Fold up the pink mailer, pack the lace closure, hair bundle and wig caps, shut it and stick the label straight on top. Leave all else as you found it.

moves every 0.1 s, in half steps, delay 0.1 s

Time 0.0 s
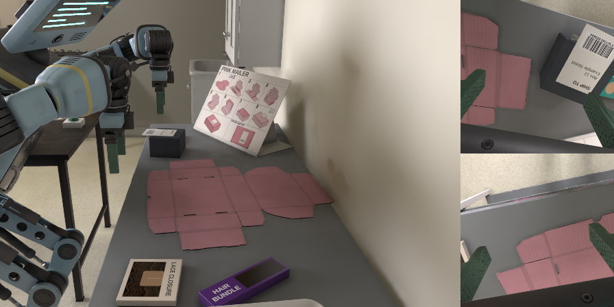C520 R431593483501600500489500599110e396551415 L440586586500600500489500599110e404545653

hold
B500498500
B501494501
B502489503
B503483504
B504478505
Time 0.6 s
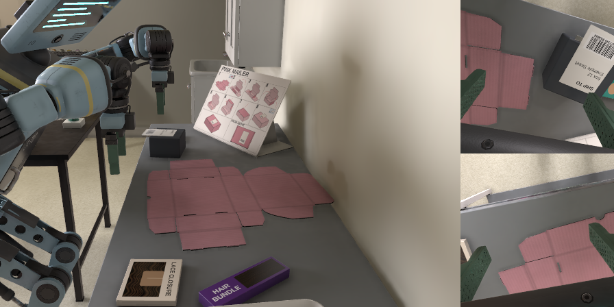C520 R433593480501600500488500599110e398551411 L441586583500600500488500599110e404545650

B505473506
B505470506
B506467507
B506465508
B506464508
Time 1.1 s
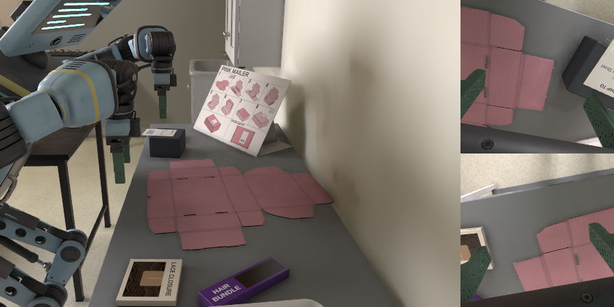C520 R439593466501600500485500599110e406551397 L445586570500600500486500599110e407545636

B506464508
B507464508
B506466507
B506469506
B505473506
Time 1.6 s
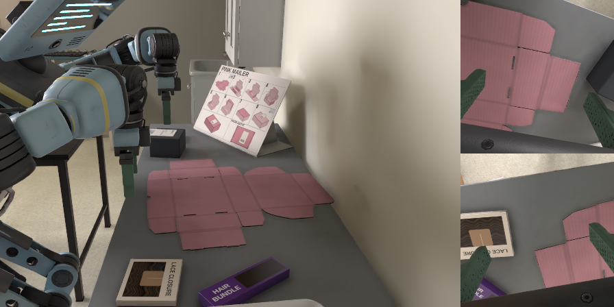C520 R447593451501600500483500599110e416551381 L450586555500600500483500599110e410545620

B504476506
B503481504
B502486503
B502492502
hold
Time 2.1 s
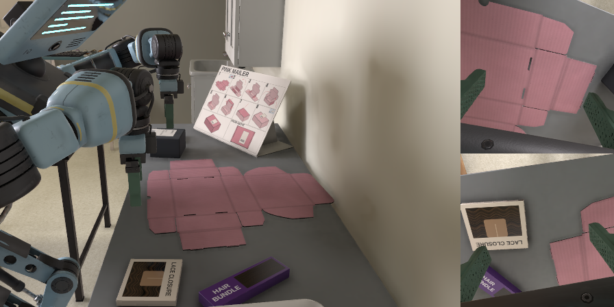C520 R451593444501600500481500598110e421551374 L452586547500600500481500598110e411545612

hold
hold
hold
hold
hold
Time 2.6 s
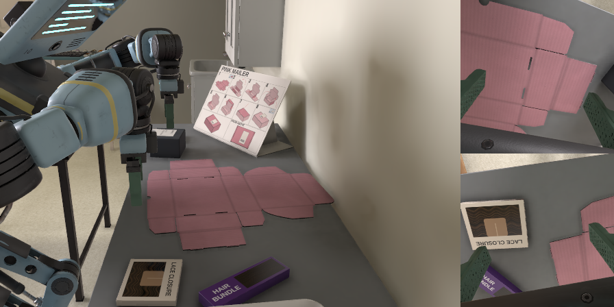C520 R451593444501600500481500598110e421551374 L452586548500600500481500598110e411545612

hold
R530518517504500502483 L506524536496500498483
R562536534506500501465 L514550571494500499465
R575546542506500503500 L517562589492500499500
R575544542508500501463 L517560587492500499472
R572544539508500501500e540506540 L515558585494500499500e457536551
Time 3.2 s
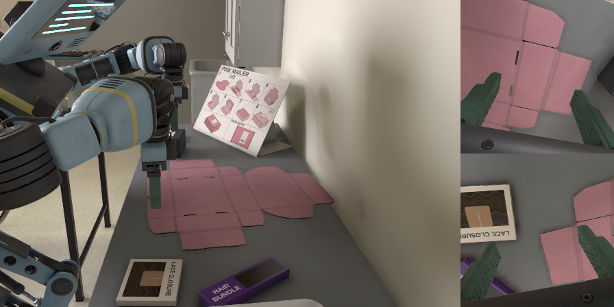C520 R464600451499600505481495598072e430553381 L455596562501600495481505598068e403554624

R572544539508500501475 L513558585494498499479
R575542540508500501500 L515558587492498497500
R571540539508500501500 L514556579
R543526524 L509534549496500498500
R515510506 L502512516
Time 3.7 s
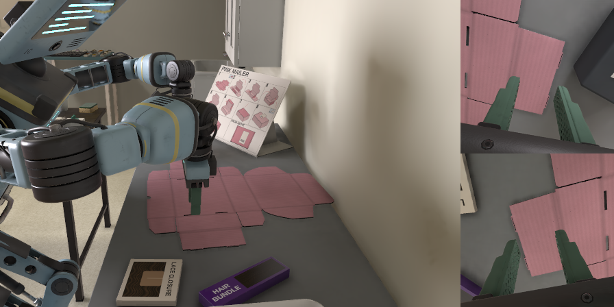C520 R482611461497599512481488597040e440557392 L459611583502599488481512597040e393563633

hold
hold
R519532492 L517532504
R540562482 L531564509e521520488
R550580475e511530511 L537580510502500502500e523526486
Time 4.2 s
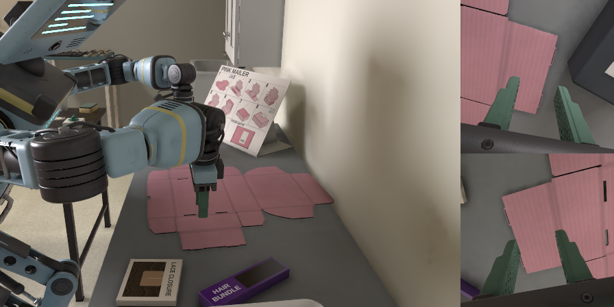C520 R485616460498599512481488597040e440560392 L461616585503599488481513597040e395565632

R546574477502498500500e509526511 L535572508e521526486
R525560487 L521560504
R508544499 L508544497
R500524502 L502524496
L500508498
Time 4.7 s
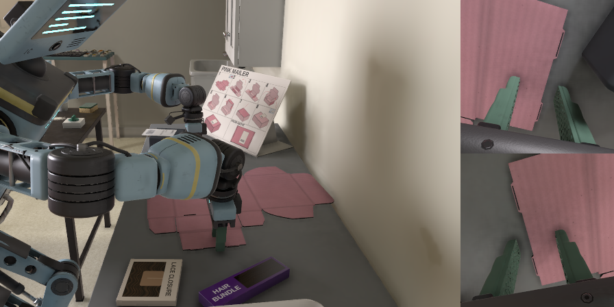C520 R493631457497599512480487597040e442565394 L467632586502599488481512597040e399571629

hold
hold
R496504515 L503502488
R495500525 L505502475
R495500525 L506500477
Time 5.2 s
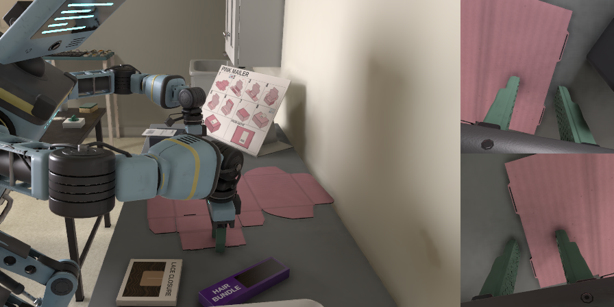C520 R493631459498599512480488597041e443565396 L468632583502599489481511597040e400571628

hold
hold
R497490508492500499500 L503490492508500501500
R497480512479500496500 L503480488519500504500
R498472516473500495500 L502472484525500503500
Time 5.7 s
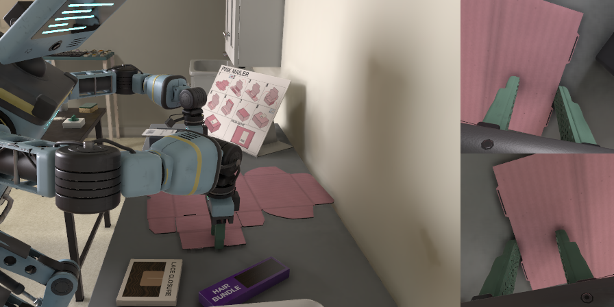C520 R493630460499600503481496598041e445563399 L468630583500600497480503598041e403569626

R496470521473498495500 L504470479527500505500
R494472523473498495500 L506472477527502505500e540468460
R495476525475498495500e520468552 L505474473527502505500
R495478527475498495500 L505478471525500505500
R493480529475498495500 L507482471525500505500
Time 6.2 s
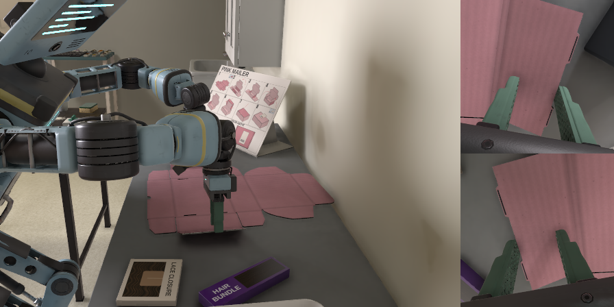C520 R492623463504597476481524595041e450556412 L468623579495597525480475595041e413562615

R493484531475498495500 L507484469525502503500
R495488529477498494500 L507488469523502504500
R496496521488500497500 L506496477512500503500
hold
hold
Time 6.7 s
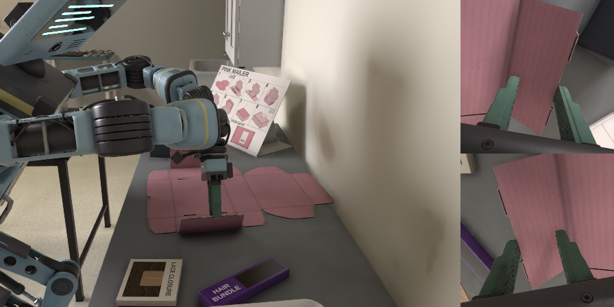C520 R491619467508591460483541589041e452553423 L469619575492591541482458589041e419559606

L502506496
R498506504504498502500 L502508498494502499500
R501512494517498504500 L499512508481502496500
R504518481531500507500 L496520519469500493500
R504524477537500508500 L497526525463500494500e456516561
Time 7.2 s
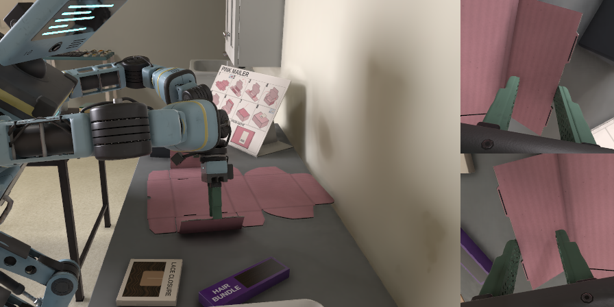C520 R492621465506595469482532593041e451554416 L469621577494595532481468593041e415561612

R504524477537500506509 L496526523463500494510
R504520481531500507500 L496520519469500493500
R506512481525500505505 L496512519475500495500
R511490491527500505500 L507490513473500495496
R518474500529500505497 L519474508471500493494
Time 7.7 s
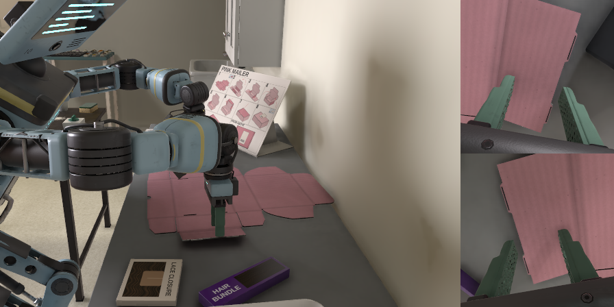C520 R493624460501600496480504598047e446559402 L469624582499600505480495598047e406565623

R532470515527500505500 L536472500473500495500
R543478530523500506500 L549478491477500496500
R553492547e526500556 L566490479486500498500
R558502558504500502500 L575502470
R561506564 L581508465e564500425
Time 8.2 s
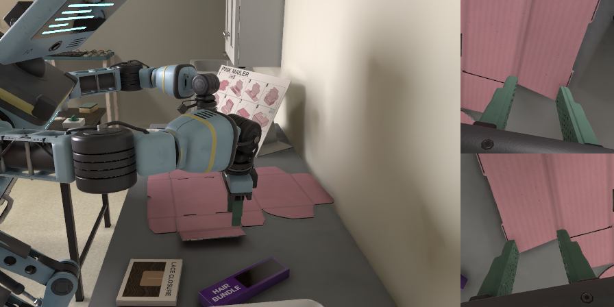C520 R505619469497599512480488597044e450560411 L483620579502599488480512597045e412567617

R559514560 L577512466e558502421
R540534552 L557532468e543514435
R521554542 L533556470e525526455
R507556525 L516558480
R501542512 L507544489
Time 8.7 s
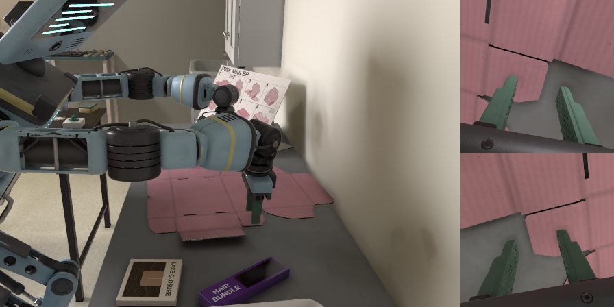C520 R514629482497599512480488597044e455567429 L496629570502599488480512597045e422571602

R498524502 L502524498
hold
hold
R497502510 L501504488
R496500521 L504502477
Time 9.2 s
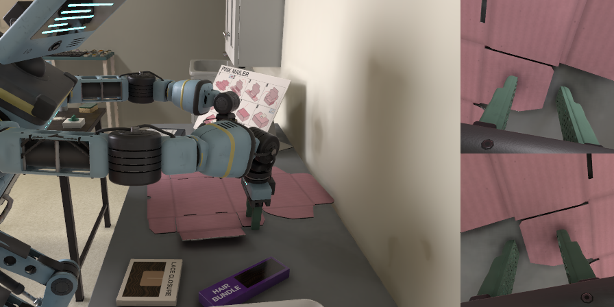C520 R514631483498599511481488597044e455568429 L496632570502599489480511597045e422572601

R496498523 L503500475
R497496512498500500500 L502498484502500500500
R497486512488500497500 L502486486512500503500
R496474515475500495500 L504472483525502505500
R496466521467498493500 L504466479531502507500
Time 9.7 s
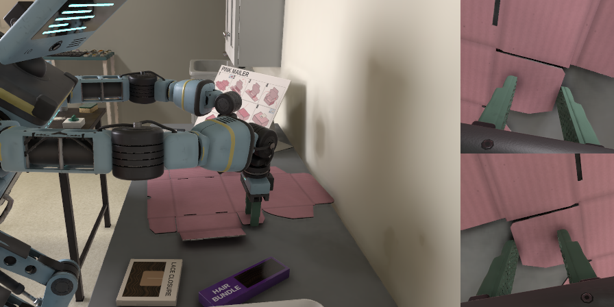C520 R514629485500600501481499598045e455566435 L497629567500600500480500598046e425570595

R495468525467498493500 L503468475533500507500
R495472529467498493500 L505472471533500507500
R495478529469498493500 L505476469531502505500
R494488523483498496500 L503486475516502502500
R498500514496498498500 L502498486504500502500
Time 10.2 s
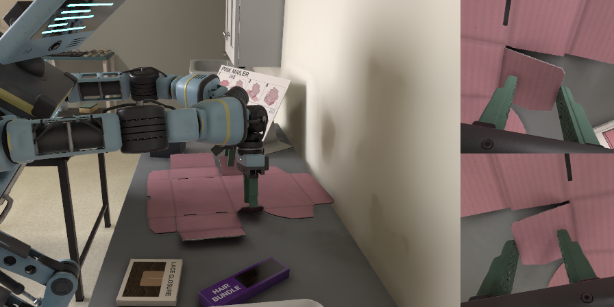C520 R513621489505596472482529594044e454561452 L498622563495596528481471594045e430565578

L501506492
hold
R499508506506498501500 L499508494494500499500
R500516496519498504500e506498463 L498518502481500496500
R503526488533500507500 L495526513467502495500e483506570
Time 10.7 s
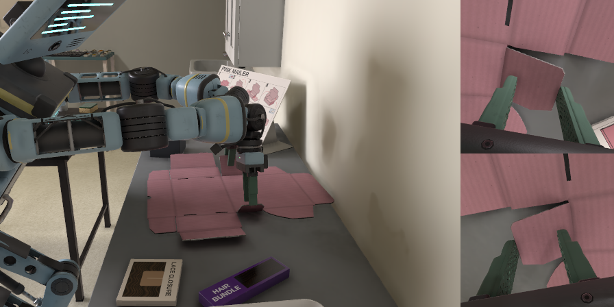C520 R513622488505597475481525595044e454561449 L498622564496597525480475595045e430565581

R504530481537500508500 L494530521461502494500
R504526479537498508507 L494528521463500494507
R502520486533500507500 L498522514467498493500
R501518494531500507509 L498518504471498493508
R497514510527500505500 L501514490473500495500
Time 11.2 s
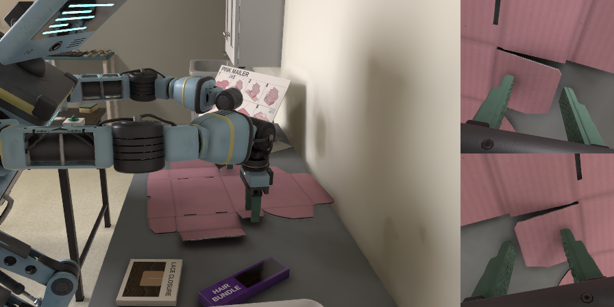C520 R514628485499600506480494598060e455566432 L497629568501600494480506598060e424570598

R496508519525500505500 L504510483477500496500
R496488523527500505500 L504504485486500498500
R496470519527500505500
R496460517523500504500e496490478
R494460521519500504500
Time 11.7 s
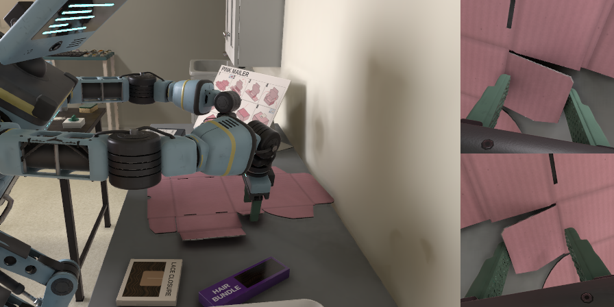C520 R512623490494595530481469593060e454568427 L497630565503599483480517597060e423572600

R495460531515500504500
R492464541510500503486
R489472551
R488486558502500500473
R488504558502500500500
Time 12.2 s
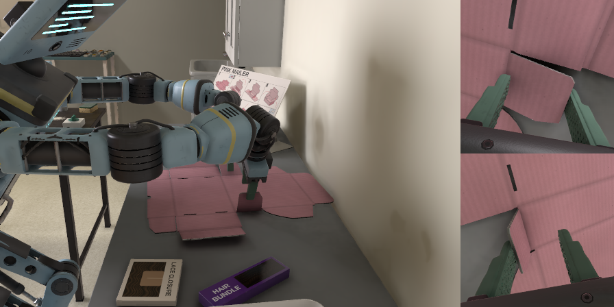C520 R510616501493593536481463591032e455566431 L497630565503599483480517597060e423572600

R490518553
R491530547e502508536
R491538543
R493540531
R496540519 L500498500498500498500
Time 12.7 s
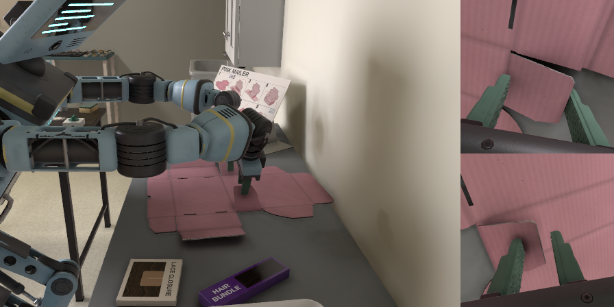C520 R508623513493593537482462591031e455569440 L497630565503599483480517597060e423572600

R499538508 L501484494490500497500
R499536506 L502470486479500496500
R498522504 L504462479477500494500
R498518502 L506462477479500496500
L509464469484500498500
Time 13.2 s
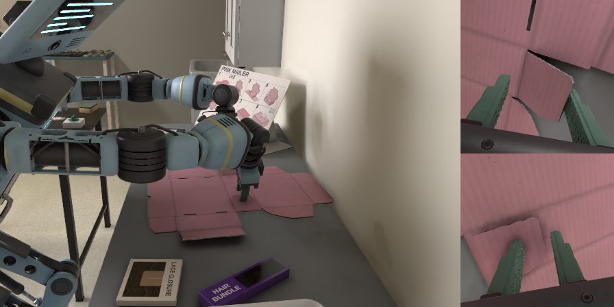C520 R508628514493593537481463591030e455572442 L498622562507595469481532593060e421572603

L510466459490500499487
L513474448494500499500e514482476
L514486442496500498473
L514504444
L514516446500500500500
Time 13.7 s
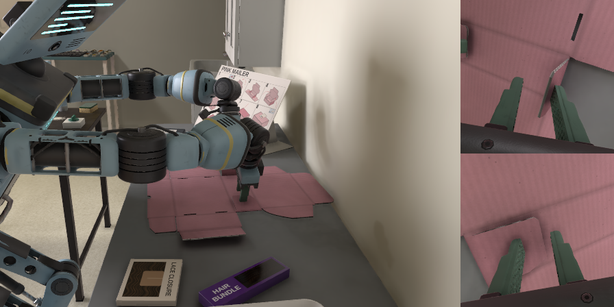C520 R508628514494593537481463591030e455572441 L501617547508593463482537591032e424570597

L513532450
L511540457
L507540471
L504534483
L503532492
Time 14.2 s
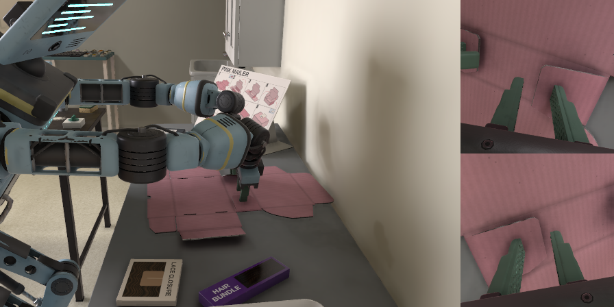C520 R508628514494593537481463591030e455572441 L502625539508593464482537591031e427574589

L503532494
L504520496
R500510502 L502508500
R500476496 L501474506
R503436488500500502505e501462486 L500434516500500500505e496462517
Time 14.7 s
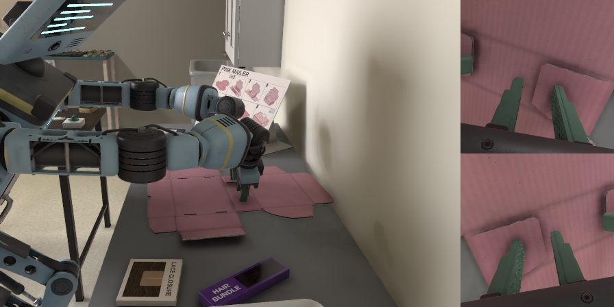C520 R508627514493593536482463591031e455571441 L502627538507593464482537591032e427575588

R507410469498500500500e500446480 L494410535504500500500e494446523
R505416449492500499508 L483420552508500503506e487450530
R494444428486500498500 L465450564515500504500
R479470416481500496500 L447476566519500504500
R464488409481500496500 L431490566519500504500
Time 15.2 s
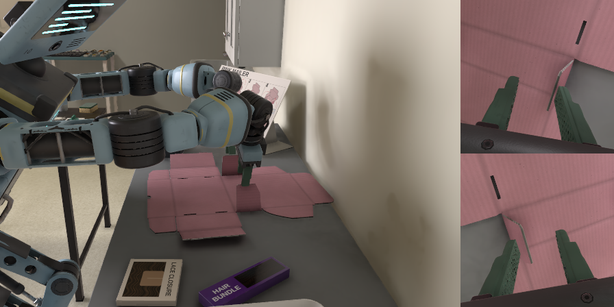C520 R507609499495596528481472594041e454560429 L495610552506596473481527594042e423564600

R452496413484500498500 L422496561517500504500
R440506424486500499500e477482418 L416506545513500505500e451490572
R427512437488500499503e473484420 L410514528510500503503e451494566
R416518451492500499500e474492426 L405518510e454500557
R411522461494500501500 L403522500504500502500e453504551
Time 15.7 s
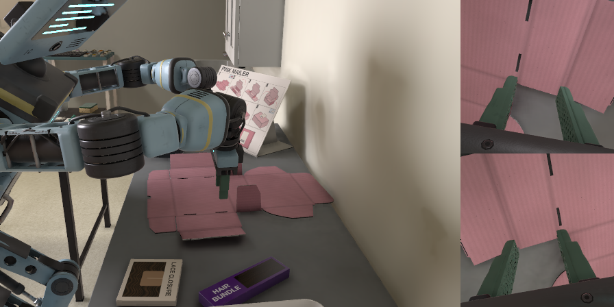C520 R489611480498599516481484597044e448556407 L472612563504599485480516597045e410562619

R410524465496498500500 L403524496504500502500
R408524466496498500500 L405526494
R408526466496500500500 L405524494502502504500
R414522469496500500500 L411522495
R446514480 L443514496502500502500
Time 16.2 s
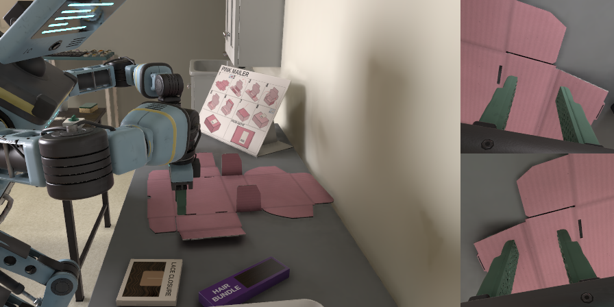C520 R464618470498599512480488597044e440558392 L445619562503599488481513597045e398565630

L480506498
R500502500
hold
hold
hold
